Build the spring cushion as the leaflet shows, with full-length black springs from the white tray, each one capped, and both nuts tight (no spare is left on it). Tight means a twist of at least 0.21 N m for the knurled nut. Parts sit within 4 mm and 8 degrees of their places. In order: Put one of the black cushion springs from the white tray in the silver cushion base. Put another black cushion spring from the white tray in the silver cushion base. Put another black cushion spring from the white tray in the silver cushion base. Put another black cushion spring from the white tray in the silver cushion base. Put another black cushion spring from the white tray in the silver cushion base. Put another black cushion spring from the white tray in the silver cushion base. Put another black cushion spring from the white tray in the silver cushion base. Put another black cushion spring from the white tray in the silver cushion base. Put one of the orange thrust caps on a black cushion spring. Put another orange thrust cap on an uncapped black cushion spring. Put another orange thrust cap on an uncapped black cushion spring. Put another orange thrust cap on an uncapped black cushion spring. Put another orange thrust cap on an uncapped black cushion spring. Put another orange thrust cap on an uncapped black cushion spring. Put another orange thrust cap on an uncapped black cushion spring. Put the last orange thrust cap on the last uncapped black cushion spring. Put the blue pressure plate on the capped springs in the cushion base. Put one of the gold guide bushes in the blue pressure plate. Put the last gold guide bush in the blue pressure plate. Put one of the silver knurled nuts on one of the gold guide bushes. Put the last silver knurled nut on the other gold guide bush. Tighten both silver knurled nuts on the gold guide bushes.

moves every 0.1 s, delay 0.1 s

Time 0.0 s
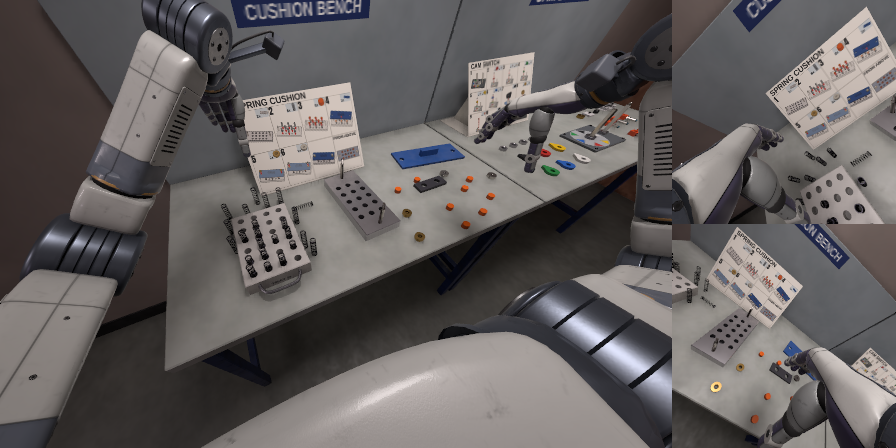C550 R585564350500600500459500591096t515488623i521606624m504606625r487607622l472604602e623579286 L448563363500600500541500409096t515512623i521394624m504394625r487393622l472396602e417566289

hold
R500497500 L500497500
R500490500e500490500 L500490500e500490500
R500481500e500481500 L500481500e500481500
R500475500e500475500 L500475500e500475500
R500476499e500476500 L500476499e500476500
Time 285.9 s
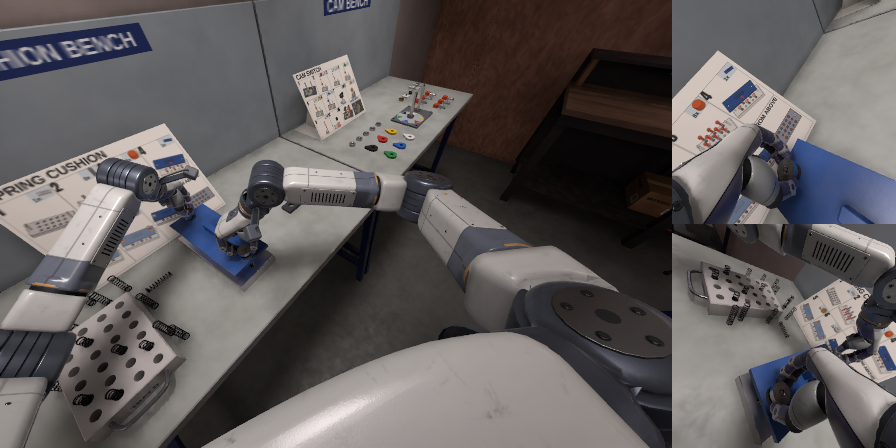C550 R440620328501600500401500512025t515527624i523567625m506566625r490540561l479540556e545583336 L390620362499600500523500403024t516473624i523434625m506433625r491460559l479461554e387591259

R499500500500556500500r500500497l500500498 L499500500500556499500
R499500500500557500500 L499500500500557499500
R499500500500555500500r500501497l500501498 L499500501501555499500r499499499l500499499
R499500500500551500500e459509489 L499500501501552499500
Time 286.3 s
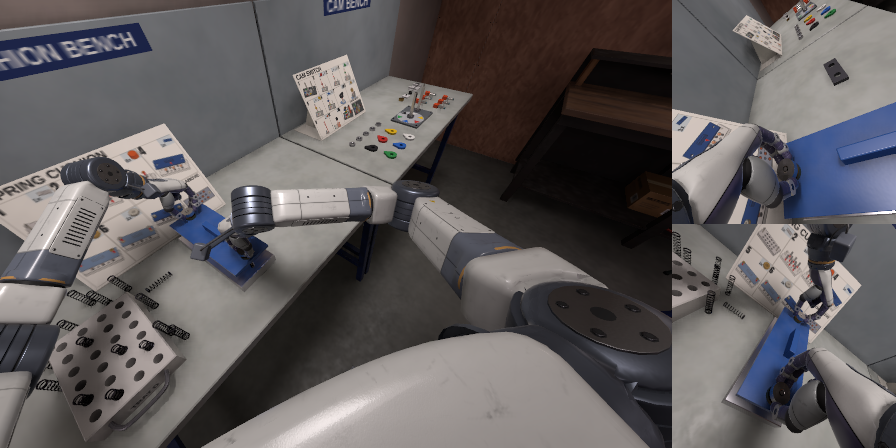C550 R440620328500600499433500575024t515527624i523567625m506566625r490540558l479540553e536588333 L390620362499600499453499412024t515473624i523434625m506433625r490459557l479460552e387585264

R499500500501536499500 L500499501501537499500
R499500501501519499500t502516496r499501499l500501499 L500499501501519499500t498484496r500498499l500499499
hold
hold
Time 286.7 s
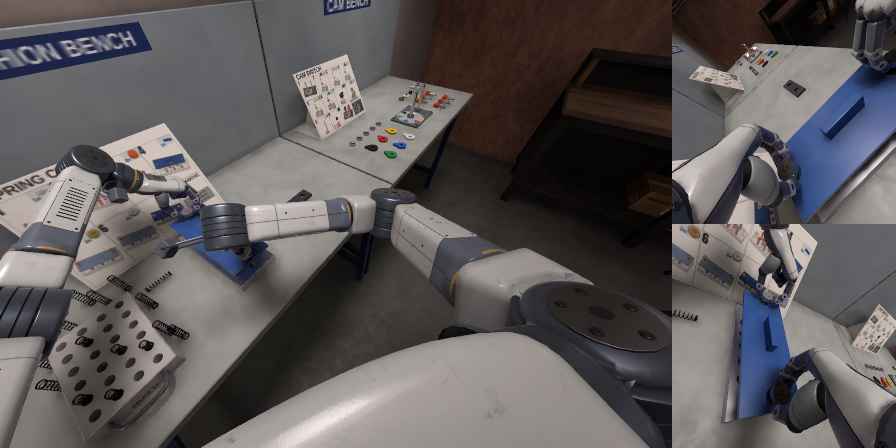C550 R440620328499600501461499592025t514526624i523566625m506566625r490542557l478542552e528589331 L390620362500600500428500431024t515473624i524434625m506433625r490457556l478458551e391579271

R500500500t503514497i500495499m500494498r500501499l500500499 Lt498487496i499505499m500507498
R500500500499499499500t501506499i500498499m500497499 Lt500494498i500502499m500503499
Rt500499500i500501500m500501500r500499500l500500501 Lt500501500i500499500m500499500
R500500500500496499500t500497500i499503500m500503500r500499501l500500501 L500500501500497500500t500503500i500497500m500497500
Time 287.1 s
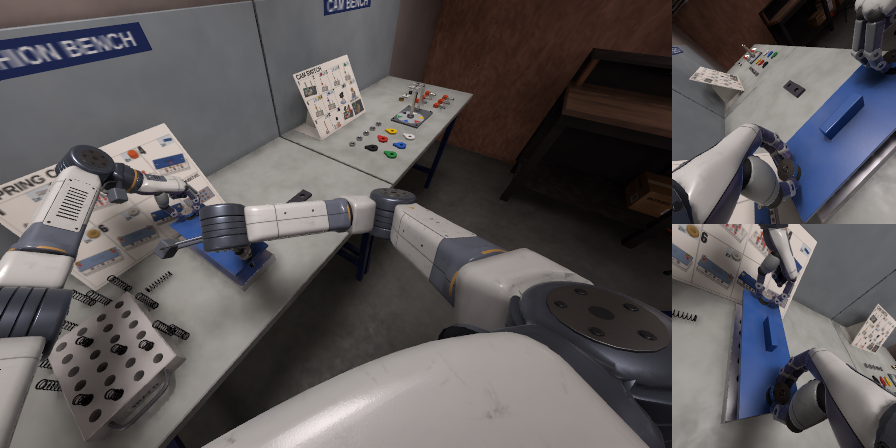C550 R440620328500600500460500592026t514526624i524568625m506567625r490542556l478542551e528589331 L390620362500600500428500431026t515474624i524434625m506433625r490457556l478458551e391579271

R500501500500482499500t500495500i499504500m500504500 L500500500500482500500t500504500i500495500m500495500
R501501500500466500500i500504500m500504500 L500500500500466500500t500503500
R501501500500453500500m500503500r500500502l501499502 L500500499500453500500t500503500i500498500r500501501l500500501
R501499500500448500500t501499500m500502500r500498503l501499503e537486511 L501499500500449500500i500499500r500501502l500501501e485516473
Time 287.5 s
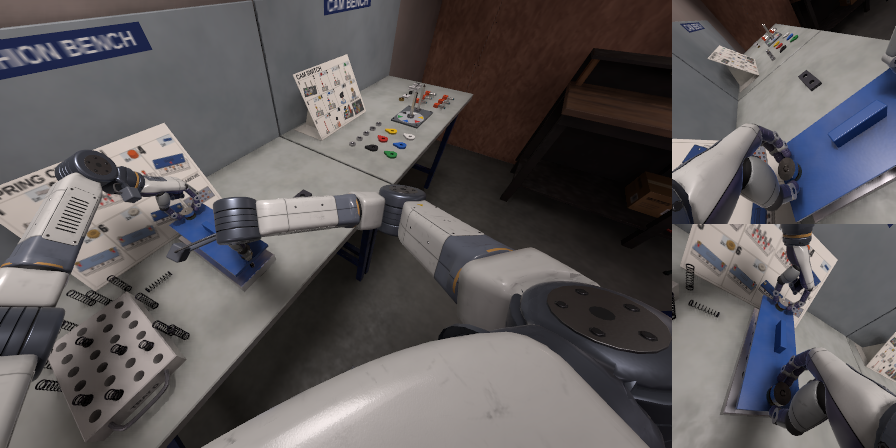C550 R440620328500600500430500572035t514521624i523572625m506571625r490541557l478541552e537587333 L389619362499600500457499410035t515478624i524429625m506428625r490457556l478458551e387585263

R501500500499445500500r500499505l500500503 L502500500500446499500t500501500i500499501r500502506l501502505
R501500501499445500500m500501500l501499504 L501500500501445499500i500498501m500499500r500501504l500501503
R500500501499445501500r500499503l501499504 L501501500501445500500l501501505
R500499501499446501500t500501500i500499500m500499500r500500504 L500500501500446500500t500498500i500501500m500501500r500501505l501501504
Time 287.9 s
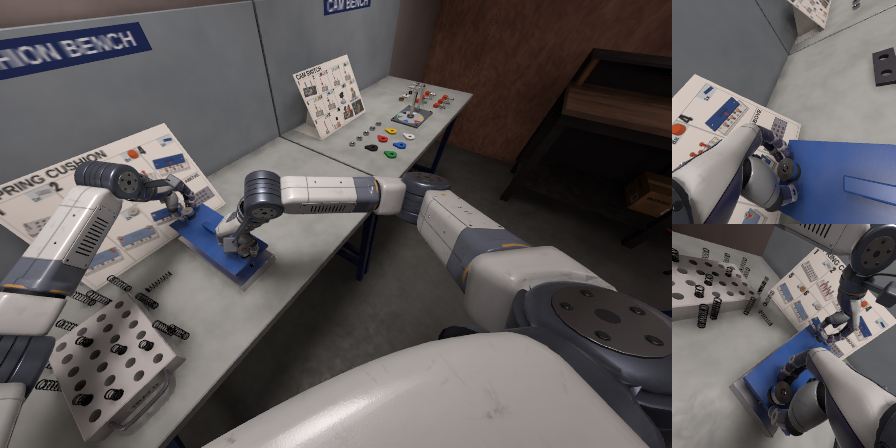C550 R440620328501600501400501509036t515521624i523572625m506573625r490540563l479540557e545582336 L390619362500600500526500403037t515479624i524428626m506427625r490459561l478460555e385589258

R500500501499446501500t500505500i500495500m500495500l500499502 L500500501500446500500t500495500i500506500m500505500l501501504
R499500501499446501500 L500500501500446500500t500495500r500500504
R499500500499445501500t500504500i500495500m500495500 L500500501499444501500t500495500i500506500m500505500
R499500500499445500500t500504500i501500500m500496500 L500500500499445500500t500496500i500503500m500504500
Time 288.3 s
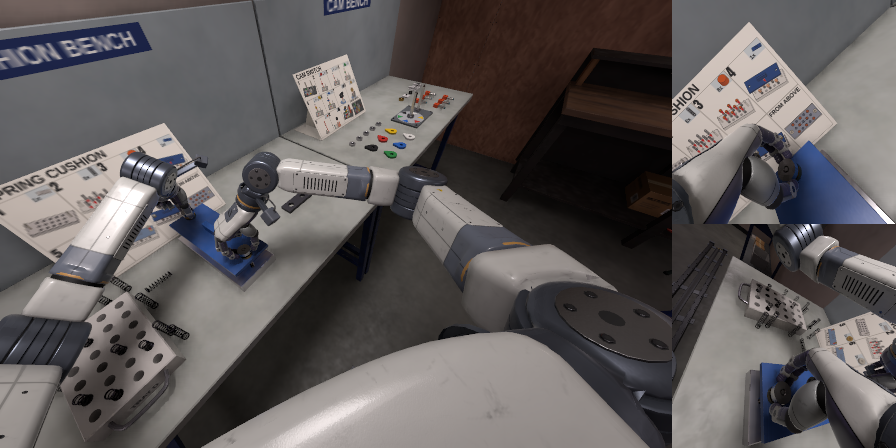C550 R440620328500600500418501443028t515525624i524568626m506568626r490540566l478539559e538580336 L390619363500600501582500442028t515475624i524433626m506432625r490460566l479461559e395590267

R500500500500469500500i500498499m500498499 L500500500499469500500t501494499i499503499m500502499r500500499
R500500500500508500500t500510498i499495499m500495498r500501498l501501498 L500500500499508500500t502487497i499505498m500504498r500500497l500500498e494499496
R501500499500541500500t501516495i499492498m500493497r500500497 L500500499499540500500t502484496i499507498m499508497l501500497
R501500499500553500500t501516495r500500497l501500497 L500500498499553500500t502484495r500500497
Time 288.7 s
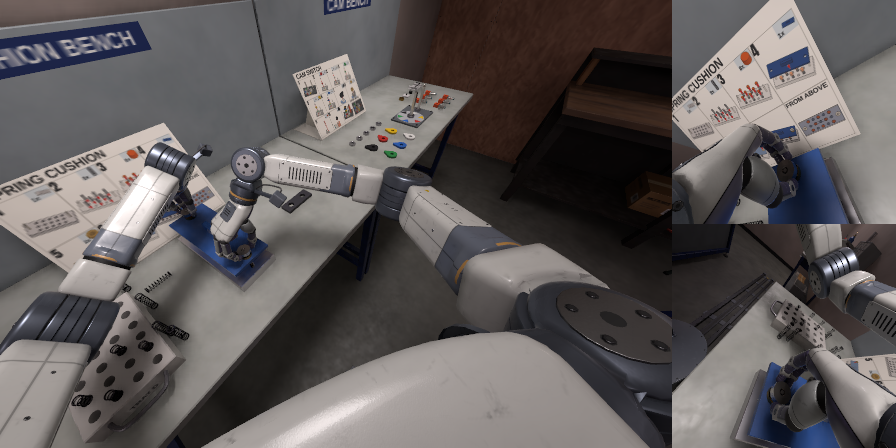C550 R440620328501600500421501438025t514527624i524567625m507568625r490540564l479540558e537580336 L390619363500600500585500447025t516474624i524435625m506433625r490460564l479461558e396590269

R500500499500554500500t502517496i499491498m499490497r500500497l500500498e530504501 L500500499500555500500t501483495i499508498m500508497r500500497l501499497
R499500500500554501500t503516496r500500497l500500498e519511497 L499500499500554500500t499484495i499509497r500500497
R499500500501554501500r500500497l500500498 L499500499500554499500i499509498r500500497l500500498
R500500500501555500500r500500497l501501498 L499500499500555499500r500500497l500500498
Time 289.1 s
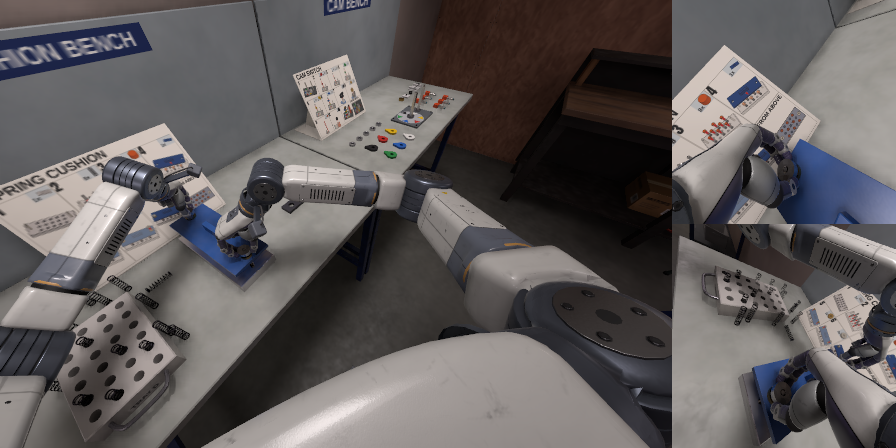C550 R440620328500600500400500504025t514527624i524566625m506567625r490540560l479540555e545583335 L390620362499600500530500405024t517473624i524435625m506433625r490460560l479460555e386590259

R500500500501555500500 L499500500500555499500
R500500500500556500500t503515496i499492498m500492497r500501498l500501498 L499500500500556499500r500499498l500499498
R500500500500555500500t501508498i499496499m500496498r500500499l500500499 L499500500500555499500t499492498i499505499m500504499r500500499l500500499
R500500500500553500500t499500500i500499500m499500500r500500501l500499501 L499500500500553499500t500499500i500499500m500500501r500500501l500500501
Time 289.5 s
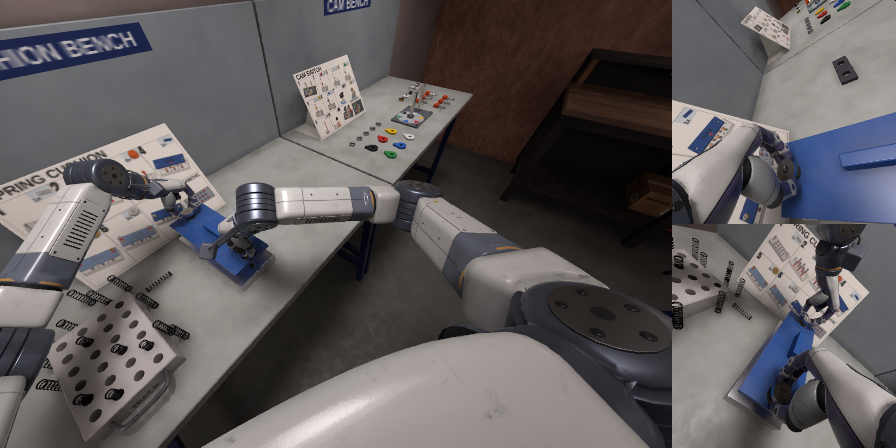C550 R440620328500600499427501568025t515527624i524567625m506567625r490540558l479541553e538588333 L390620362499600499461499408024t516473624i524435626m507433625r491460558l479460552e386585262

R500500500501538500500t500498500i500502500m500502500 L499500501501538499500t500502500i500498500m500498500
R500500500501504499500t500496500i500504500m500504500 L500500501501505499500t500504500i500496500m500496500
R500500501501471499500t501495500i500506500m500505500r500500502l500500502 L500500500500472500500t499504500i500496500m500495500
R501500501501452499500m500504500e535486512 L501500499500453500500m500497500
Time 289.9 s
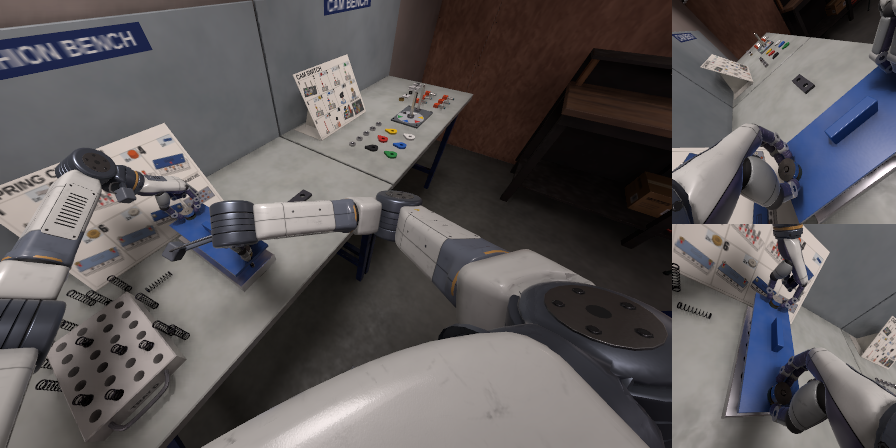C550 R440620328500600500439500579033t514523624i524571626m506571626r490540560l479540554e534590331 L390620362500600500447499415032t517477624i524430626m507429625r491460559l479460554e388583264

R501499500500447500500i500502500r500500502 L501499500500448500500t499501500i500497500r500500502l500500502
R501499499500445500500r500500502l500500502 L501500500501446499500t499501500m500499500r500501503l500501504
R500499500499445501500r500500502 L501500501501446500500t499501500r500500502
R499500501499445501500r500500502l500500502 L501501501500446500500t499501500r500500502l501501503
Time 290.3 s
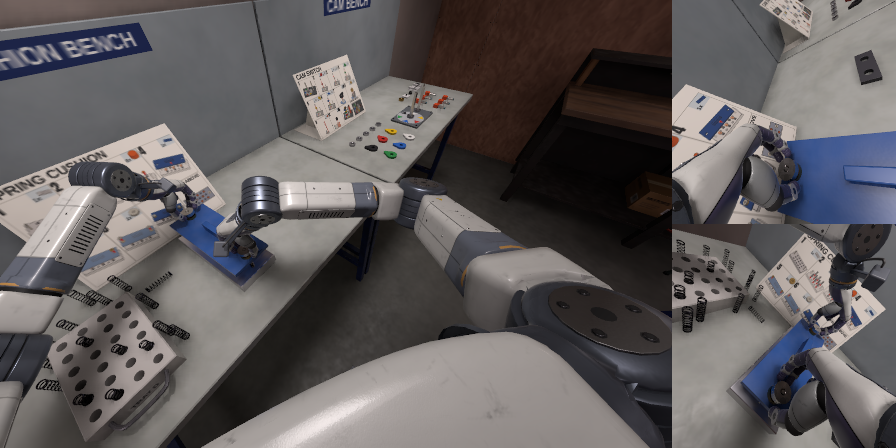C550 R441620328501600500402501521037t515521624i524573626m506573626r490540563l478540557e545584335 L389620362500600500513500401036t516479624i524428626m507427625r491460562l478461557e384589258

R499499501499446501500t500505500i499495500m500495500r500500503l501499503 L501499501500446500500t499495500i500506500m500505500r499499504l500500503e515502516
R500499501499446501500i499494500 L500500501500446500500l500500502
R499499500499445501500t500505500i500494500m500494500 L500500501500444500500i499506500m500505500
R499500500499444501500t500504500i500499500m500495500 L500500501499444500500t500496500m500504500r500500501
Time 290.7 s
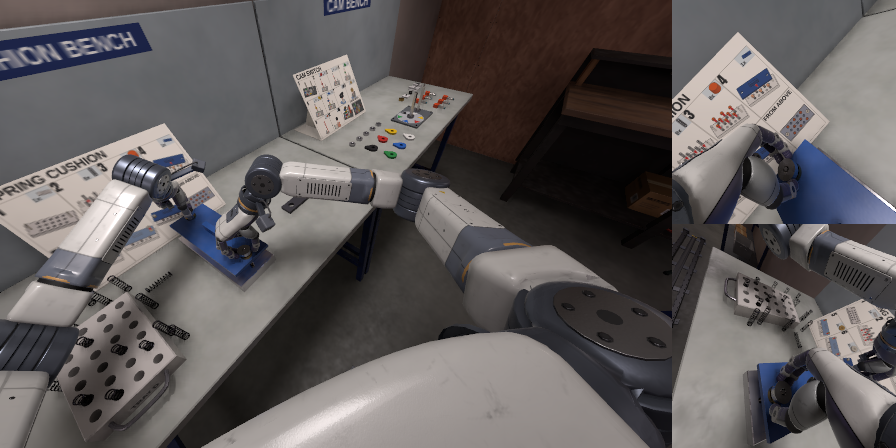C550 R440620328501600500412501453028t515525624i524568626m506569626r490540566l479539560e541581336 L390620363500600501574500432028t515475624i524433626m507432625r490460566l478461560e392590265

R499500500499449501500t501503499i500498499m500498499 L500500500499448500500t501495499i499503499m500502499l501500499
R500499500500481501500t501509498i499495499m500497498r500501498l500501498 L500500500499480501500t502488497i499506498m499504498r500500497l501500497
R500499500500519500500t501515496i499492498m500494497r500500497l500500497 L500500499499519501500t502483495i499508498m499507497e486502488
R501499500501546500500t499511498i499495499m500496499l501500497 L500500498499546500500i499507498r500500497l501500497
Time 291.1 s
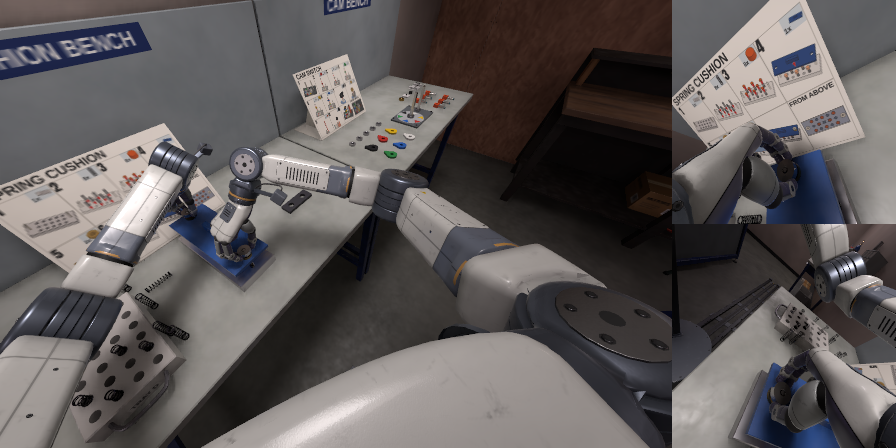C550 R440620328500600500429500430025t515527624i524567625m506567625r490541564l479539558e535581335 L390620362500600501590501457025t515474624i523435625m506433625r490460563l479461557e398589270

R500500499500554500500t500510497i499494498m500495498r500500497l501500497 L500500498499554500500t502483495i499507498m500508497r500500497l501500497
R499500500500555500500t501512497i499493498m500494498r500500497 L500500499499555499500i499508498m500508498
R500500500500553500500t502514496i499492498m500493497l500500498 L500500500500554499500t500484496i499509498r500500497l500500498e475495476
R500499500500554500500i499493498r499500497l500500498 L500500500500555499500t499485496r500499497l500500498
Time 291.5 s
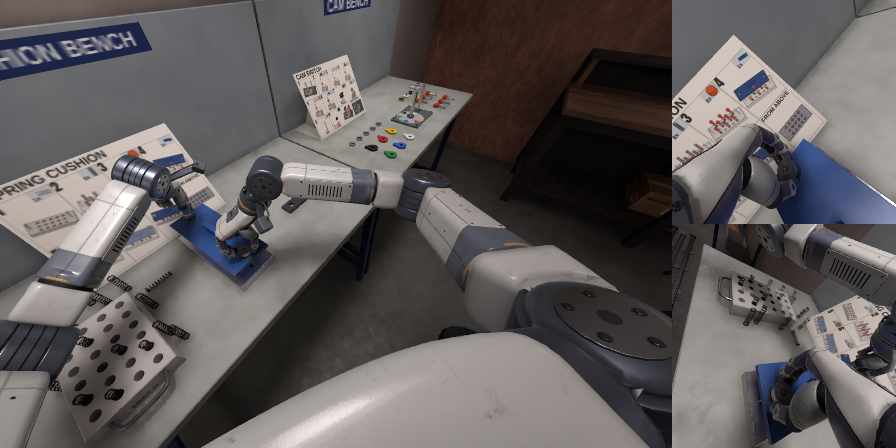C550 R440620328501600500400501491024t515527624i524566625m506567625r491540561l479539555e545581336 L390620362500600500543500410024t516473624i524434625m506433625r490460560l479461554e387589260

R500499500500555501500t502516496i499491498m500492498l500500498 L499500500500556499500
R499500500500555501500r500501497l500501498 L499500500500556499500r500499498l500499498
R500499501501555500500 L499500500500555499500
R499500501501554500500 L499500500500553499500t499485496i499508498m500507497r500499498
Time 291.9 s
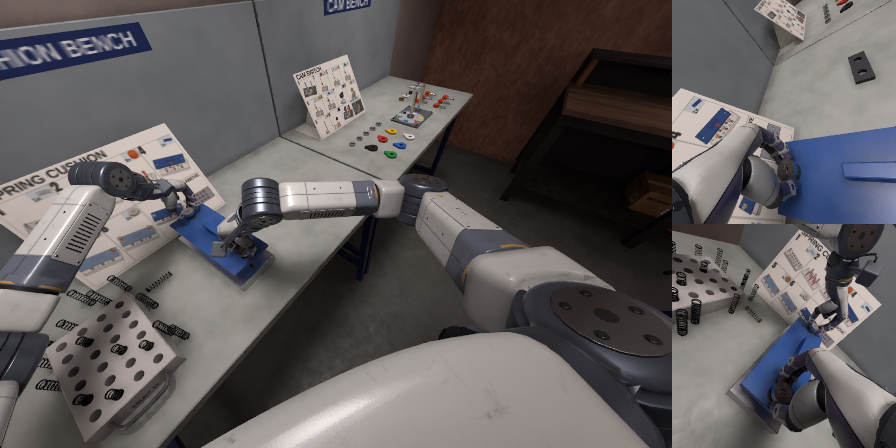C550 R440620328500600499418500557024t515528624i524566625m506567625r490541557l479540552e541585334 L390620362499600499474499404024t516473624i524435626m506434625r490459558l479460552e384585260

R499500501500553499500t502514496r499501499l500501499 L499500501500552499500
R500499500500541500500 L500499501501542499500l500499499
R500499500500524499500t501513497i498493499m500494498r499501499l500501499 L500499500501525499500t499486496r499499499
Rt501512497i498494499r500502499 L500499500
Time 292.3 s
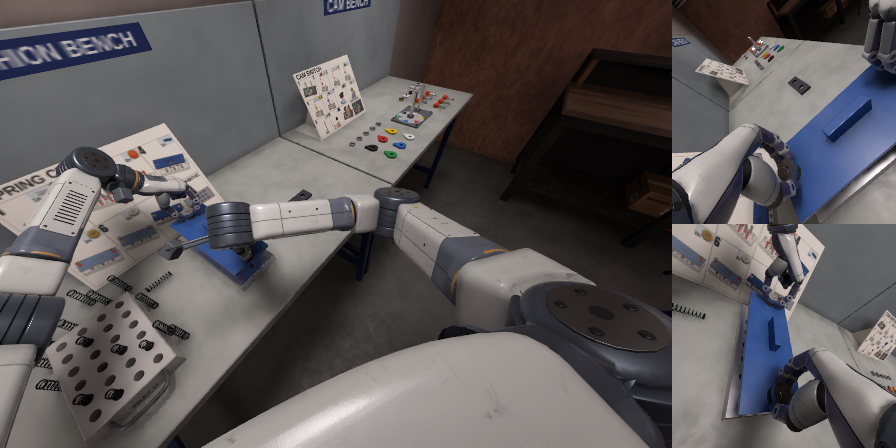C550 R440620328499600500459500591024t515527624i524566626m506567625r490542556l478541551e529589330 L390620362500600500428500430024t516473624i524435626m506434625r490458556l478459551e390578270

Rm500495498
Rt501510497i499494498
Rt501507499i499496499m500497499 Lt499489497i499506498m500505498
Rt500503500i500499500m500499500 Lt499496499i500502499m500502499
R500500501500499500500t500499500i500501500m500501500r500499500 L500499501t500501500i500499500m500499500
Rt500497500i500503500m500503500 Lt500503500i500497500m500497500
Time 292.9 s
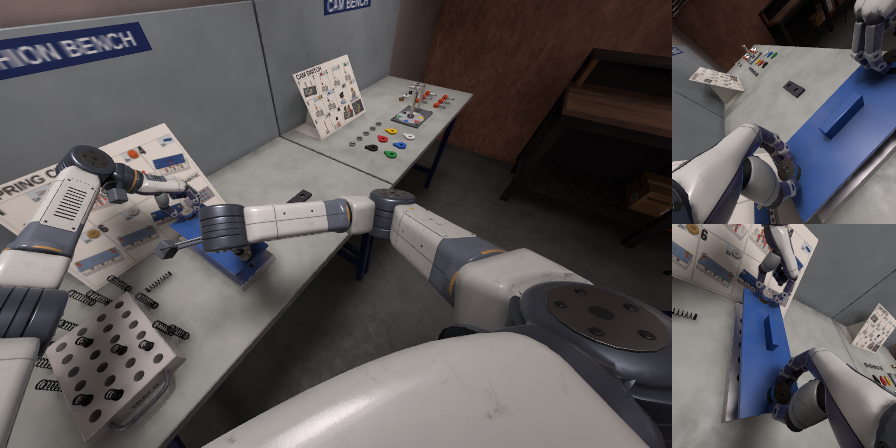C550 R440620328500600500461500592026t515526625i524567626m506567626r490543556l478542551e528589330 L390620362500600500427500431025t516474624i524434625m506433625r490458556l478459551e391578270

R500500501500496500500t500495500i500505500m500505500 L500500501500496500500t500505500i500495500m500495500
R500500500500481500500t500495500i500506500m500505500r500500503l500500503e517493507 L500501501500481500500t499505500i500493500m500495500r500500503l500500503
R500500500500464500500t500497500r500499504l500499503 L500501500499464500500r500501504l500501503e484525472
R501500499500452500500i500501500r500498507l501498506 L501500499500452500500t500501500i499498500r500502507l501502506
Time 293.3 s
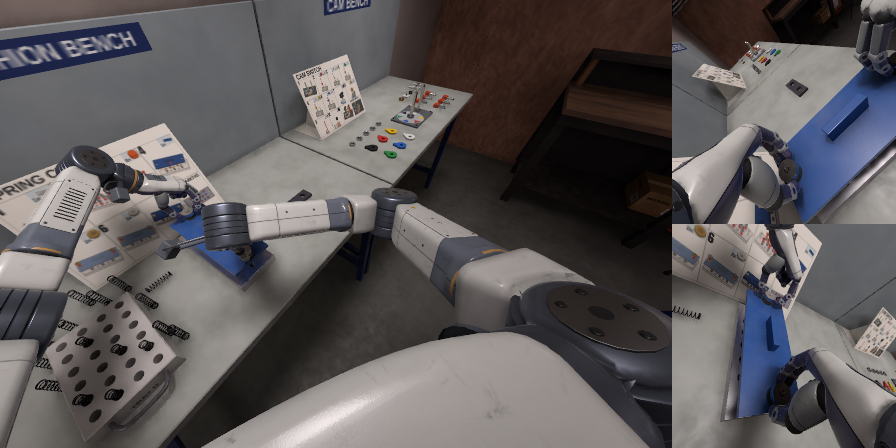C550 R440620328500600500447500585037t515521625i524573626m506572626r490542558l478541553e533587332 L390620363500600500438500422036t515479624i524428625m506428625r490458558l478459552e388582265

R501500499499447500500 L501500499500447500500t500499500m501500500r500500504l501501504
R501499500499445501500r500499504l500500503 L501500500501446500500r500500504l500500503
R500499501499445501500r500500502l500500502 L501500501501445500500l500500502
R500499501499445501500r500500502 L501500501500446500500r500500502
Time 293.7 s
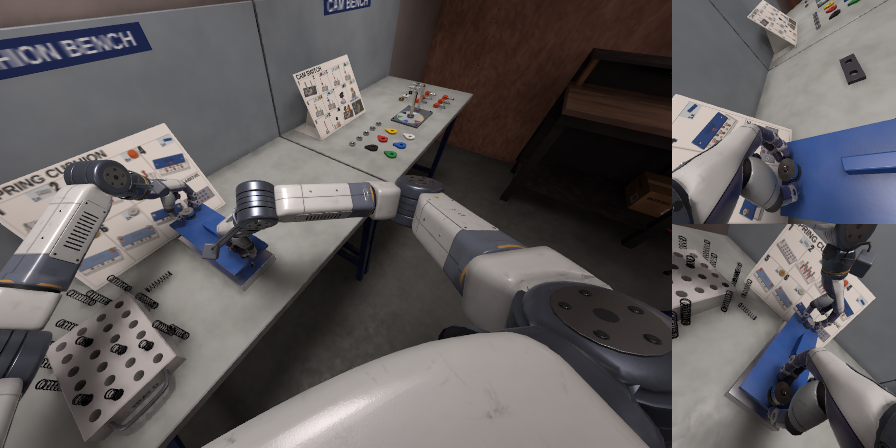C550 R440620328501600500406501533038t515520625i524573626m506573626r490540564l478540558e545583336 L390619363500600500501500400037t515479624i523427625m507428625r490459563l478460557e384588258

R499499500499446501500t500504500i500496500m500497500r500500502l501499502 L501500501500447500500t500498500i500502500m500501500r500501502l501501502
R499499501499446501500t500506500i500493500m500494500 L500500501500446500500t500496500i500505500m500504500
R499499500499445501500t500506500i500493500 L500500501500445500500t500496500i500505500
R500499500499445501500t500505500m500495500 L500500501499444500500t500496500i500505500m500504500
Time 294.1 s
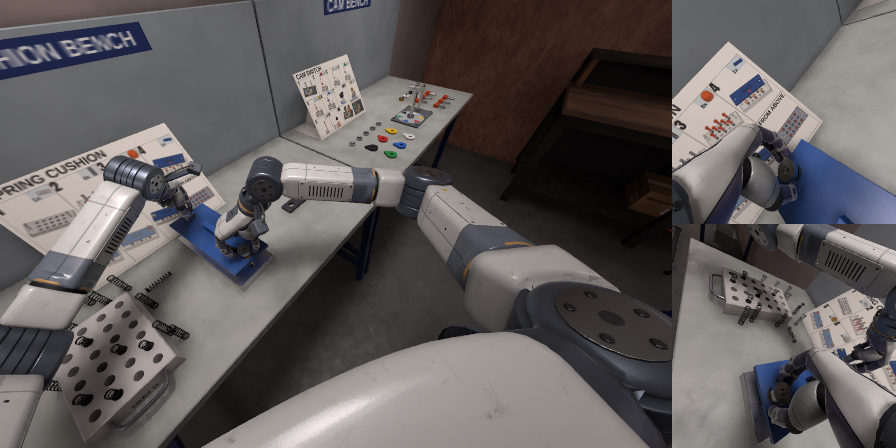C550 R440620328501600500407501465029t515524625i524568626m506569626r490540566l479539560e541580336 L390619363500600501565500424031t515477624i523430625m507430625r490460566l479461560e392590265

R500499500499446501500t500503499i499497499m500499499r500500499l500500499 L500500500499445500500t500496500i500504500m500504500
R500500500500474501500t500510497i499494498m500496498r500500497l500500498 L500500500499473501500t500497499i500501499m499500500
R499500500500511500500t500513496i499493497m500494497l500500497e510498502 L500501499499511501500t501491498i500503499m499502499r500500498l500499498e491499493
R500500500501542500500t500515496i499492498r500500497l501500497 L500501498499542500500t501486496i499506498m500506497r500500497l501500497
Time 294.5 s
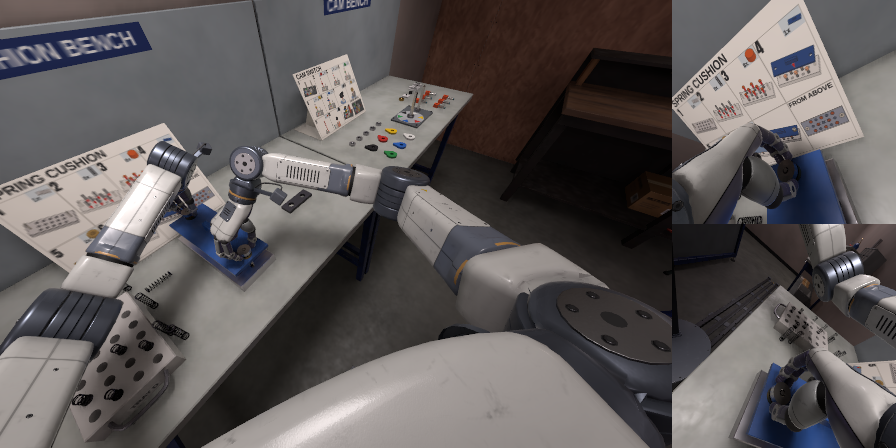C550 R440620328500600500436500423025t516527624i524567626m506568625r490540564l479539558e534579335 L390619363500600501594500465027t515475624i523434625m506432625r490460566l479461560e399588271

R500499500501552500500m499493497r500500497 L500500498499552500500t501485496m500507497l501500497
R499500500500553501500t501514496r500500497l501501497e529505501 L499501499499553500500t499485496i499508498m500508497r500500497l501499497
R499500500500553501500r500500497e519512497 L499501500500554500500t498486497m500508498r500500497l501499497
R500500500500553501500r500500497l500500498 L498500499500554499500
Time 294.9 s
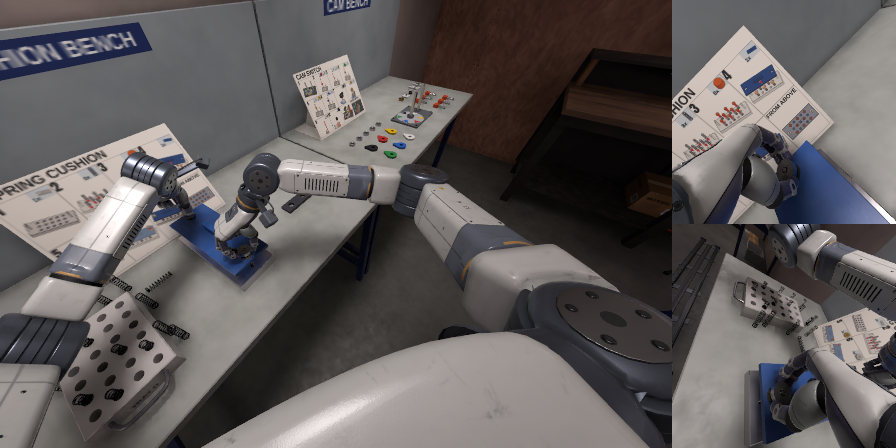C550 R440620328501600500402501478024t515527624i524566626m506567624r490540561l479539555e545581336 L390620363499600500554500416023t517473624i523435625m506433624r490460562l479460556e388590261

R499500500500554500500r500501497l500500498 L498500499500555499500r500499497l500500498
R499500501500555500500 L498501500500555499500t498485496l500500498
R499500501500556500500 L498501500500555499500
R499499501500555500500t501507498i499496499m500497499 L498500501500555499500t499493498i499503499m500504499
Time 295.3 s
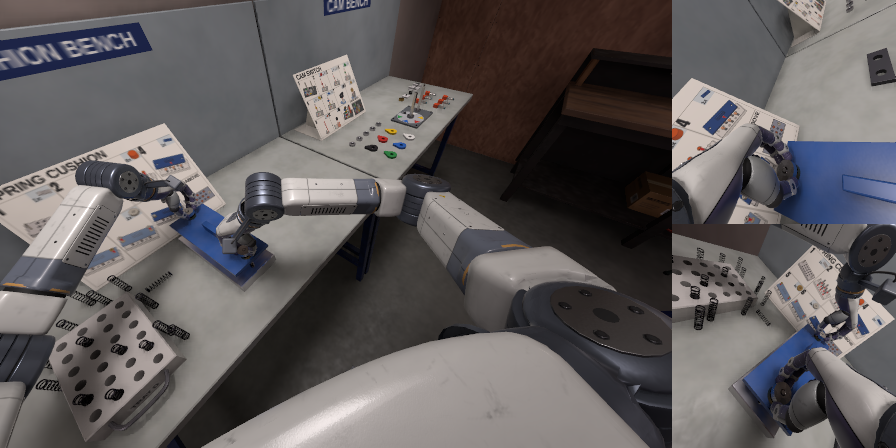C550 R440620328500600500411500546024t514528624i524566626m506567624r491540558l479540553e541586334 L390620363499600499487499401023t517473624i524436625m506433625r490459559l479460553e384586260

R499500501500552500500t500499500i500499500m500499500r500499501l500500501 L497500501500553499500t500499500i499500500m500500501r500501501l500500501
R500499501501540500500t500498500i500502500m500502500 L498500502501540499500t500502500i500498500m500498500
R500500501501507500500t500497500i500505500m500504500 L499500501501507499500t498504500i500496500m500495500
R500500501500473499500t500497500m500505500 L500501501500474500500t498504500i500496500m500495500
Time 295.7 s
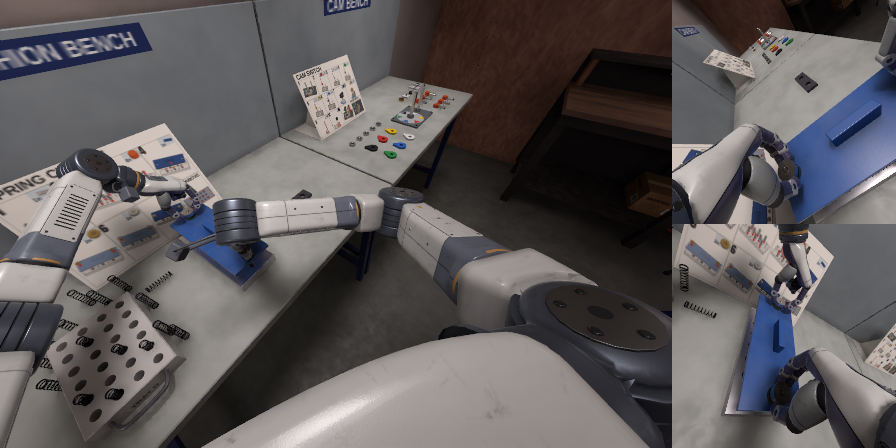C550 R440620328499600500452500588028t514525624i524568626m506568625r491540559l479540553e531590331 L390620363500600500434500425028t518476625i524433625m506432625r490460559l478460554e389580268

R501501501500453499500i500503500m500502500e536487512 L500501499500454500500m500497500
R501499499500448500500t500498500 L502499500500449500500i500498500r500500501l501500501
R501500499500445500500i500503500r500500501 L502500500501446499500t499501500i500498500r500500502l500500502
R500500500499444501500t501499500i500502499r500500503l500499503 L501500501501445499500m500499500
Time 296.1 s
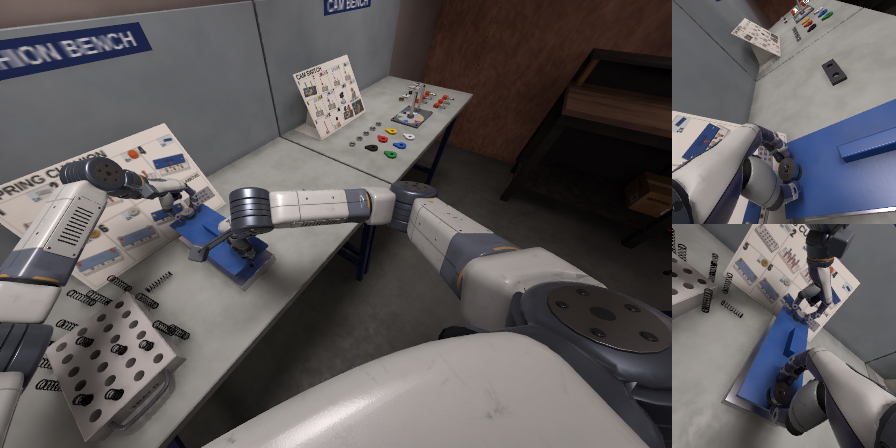C550 R440620328501600500413501549034t514522624i524572626m506572625r491540559l479540553e543585335 L389620363499600499484499401035t517479625i523429625m506428625r490460560l479460554e384587259

R499500501499444501500m501501500l500499504 L500501501501445500500t498500500r500500502l500500502
R499499501499446501500t501503501i499495500m501498501r499501506l500500506 L500500501500446500500t499496500i500503500m500503500r500500505l501501504
R499498501499446501500t500504501i499496501m501496501l500500504 L501500501500446500500t499494500i500504500m500505500
R499498501499445501500t500504500i500496500 L500500500499445500500i500504500e527496530
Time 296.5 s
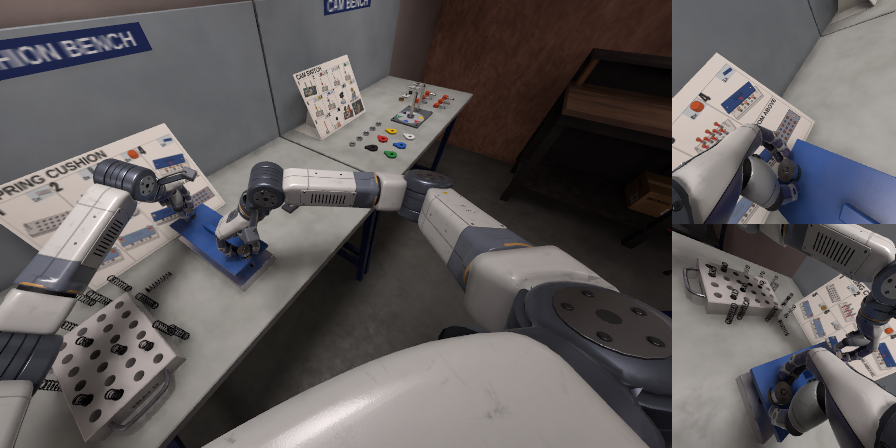C550 R440620328501600501402502480033t515523624i524571625m506571625r490540564l479539559e543581336 L390620363500600501552500414033t515477625i523430625m506429625r490460564l479461558e389590262

R499499500499444501500t500501500i500499500m500499500 L500499501499444500500t500495500i500504500m500505500
R499500500499447501500t501507499i500496499m499497499l501500499 L499499501499446501500t500497499i500499500m500501500
R500500500499477501500t501513497i499493499m499494498r500500497l501500497 L501500500499476501500t502490498i500502500m500503499r500500498l500499499
R500500500500516500500t501518495i499491498m500491497 L501500500499515501500t503483495i499505498m500505497r500500497l500500497
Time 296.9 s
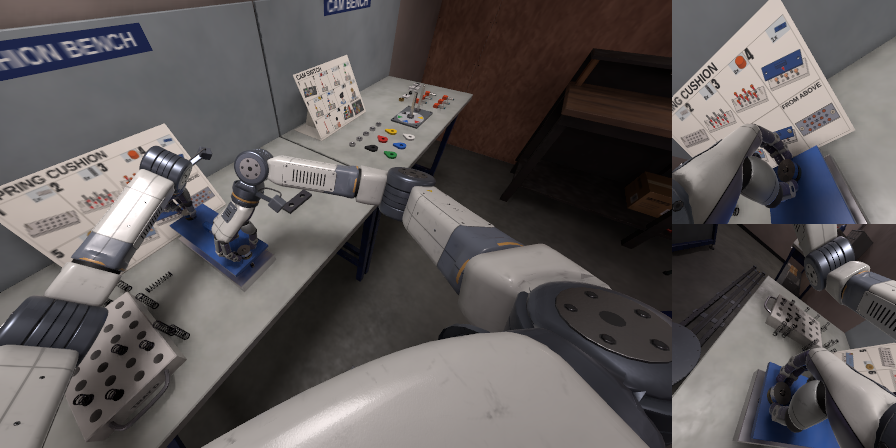C550 R440620328500600500437500422027t516526625i524568625m506568625r490540566l479539559e532580335 L390620363500600501594500467028t514475625i523432625m506432625r490460566l479461559e400587273

R500500500500545500500m500493497r500500497l501500497 L499501499499545500500t502485496m500507497r500500497l501500497e468506471
R499500499501554500500t500517495i499491498m500491497r500500497l501501497 L499500499499555500500m500507497r500500497l501499497
R499500500500555501500 L499500499499556499500t499486496i500505499m500508497r500500497l501499497
R499500500500554500500r500500497l500500498e518511497 L499500500500555499500r500500497
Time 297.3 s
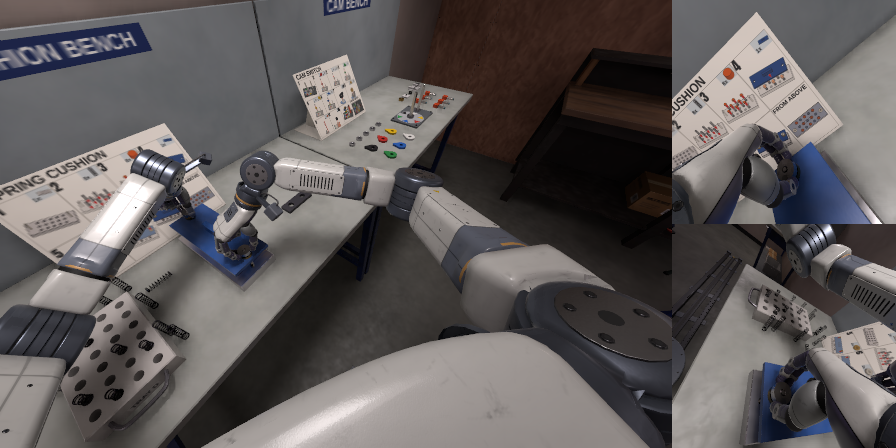C550 R440620328501600501407501465024t515527624i524566625m506567625r490540561l479539555e544580337 L390620363499600500565500424024t517473624i523434624m506433625r490460562l479460556e388589263

R499500501500553500500r500501497l500500498 L499500500500554499500r500500497l500500498
R499500501500555500500t502516496l500500498 L498500500500555499500
R499500501500555501500 L498500501500555499500t498486496i499505499r500499497l500500498
R500500501500555501500t502515496i499493498m499492497r500501498l500501498 L498500501501555499500
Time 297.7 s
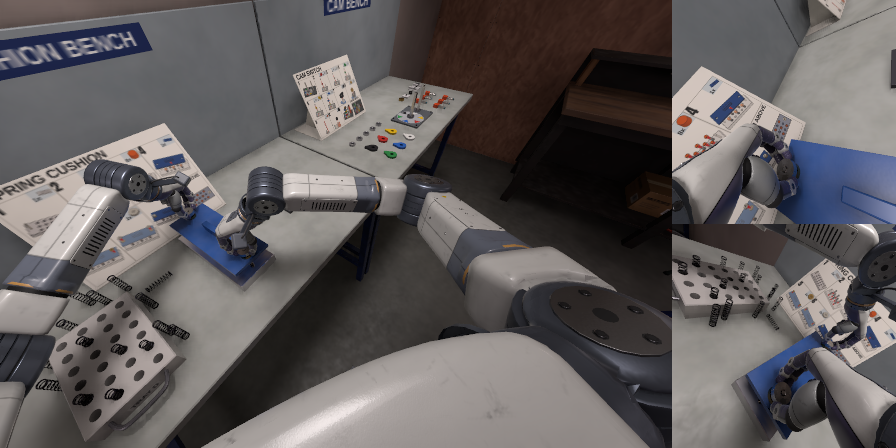C550 R440620328501600500406501533024t515527624i524566625m507568625r490541558l479540553e543586335 L390620363499600499501499400024t516473624i524434625m507433625r490460559l479460553e384586259

R500500501500553500500t502514496i499494498 L499500501501553499500
R500500501500550499500t502513497m500493498e461506491 L499500502501550499500r499499499l500499499
R500500501501542499500t502512497m500493498r500501499l500501499 L499499502500543499500
R500500501501526500500t502513496 L499499502501527499500
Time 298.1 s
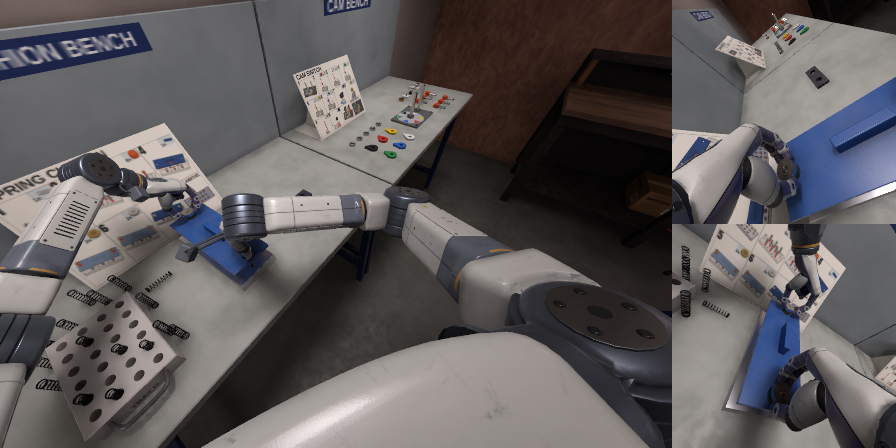C550 R440620328500600499447500585025t515527624i524567625m506568625r490542557l478541551e531590331 L390620362499600500439499421024t517473624i524434625m507433624r490459557l479459551e389580268

R500500501t501514496 Lt496486496m499507498r500498499l500499500
hold
R500500501500500499500t501516496i498492498m499492497
Rt501517495m499491497
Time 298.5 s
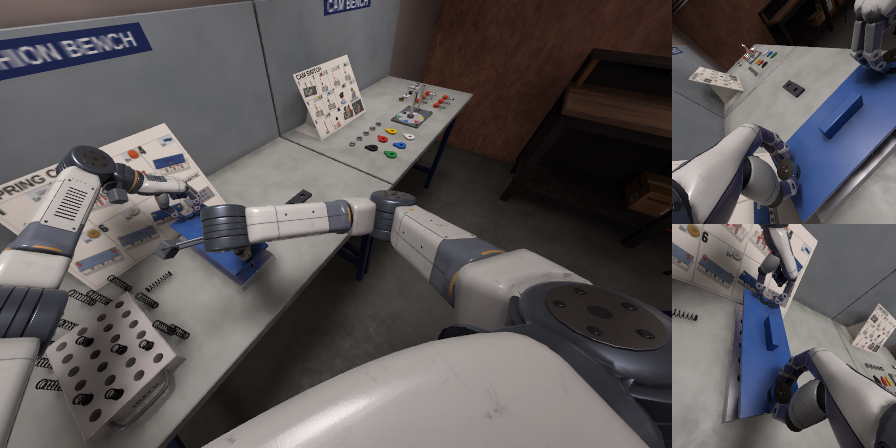C550 R440620328499600500460500592025t516527624i524566625m506568625r490542556l478541551e528590330 L390620362500600500427500431024t517473624i524434625m506433625r490457556l478458551e391578271

hold
L500501501500500500500
Lt495486496
hold
